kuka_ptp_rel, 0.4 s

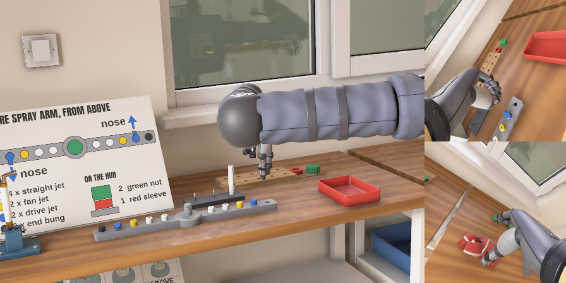R joints 87 40 -62 108 -118 98 -122, 558 -155 1052, 0 0 -100, 100 0 0, 96, tips 15 -12 123, 21 106 124, 4 106 125, -13 107 122, -28 104 102. L joints 76 79 -81 97 91 -50 -7, 540 416 887, 0 1 -100, -92 40 0, 6, tips 15 -37 124, 23 -57 125, 6 -59 125, -10 -43 56, -22 -41 51. Torso joints 618. Base. Camera -806 761 1314, 96 -16 -24, -18 -98 -6

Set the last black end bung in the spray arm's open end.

L: PTP_REL {A1 -2.56, A2 3.37, A3 -0.01, A4 1.45, A5 6.99, A6 1.35, A7 -11.34}
L: GRIP(0.0)
